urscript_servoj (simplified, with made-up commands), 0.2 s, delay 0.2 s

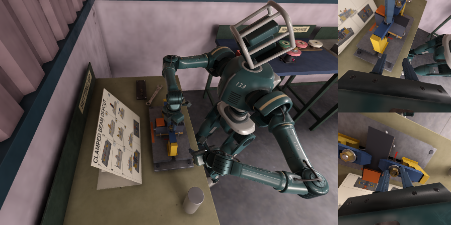R joints 93 8 -86 83 -87 94 -124, 457 30 168, 0 1 -100, -33 95 1, 29. L joints 76 73 -75 110 -54 67 -60, 408 206 185, -1 -72 -69, -100 1 0, 44. Torso joints 465. Base. Camera 712 516 896, -29 -60 -75, -92 38 5
right: servoj([1.6199, 0.1460, -1.5038, 1.4458, -1.5266, 1.6449, -2.1705])
right: rq_move(187)
left: servoj([1.3306, 1.2706, -1.3078, 1.9247, -0.9458, 1.1739, -1.0555])
left: rq_move(152)
set_torso([0.465])
set_base([0.000, 0.000, 0.0000])

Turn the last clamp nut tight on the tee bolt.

right: servoj([1.6194, 0.1459, -1.5031, 1.4451, -1.5266, 1.6458, -2.2206])
right: rq_move(254)
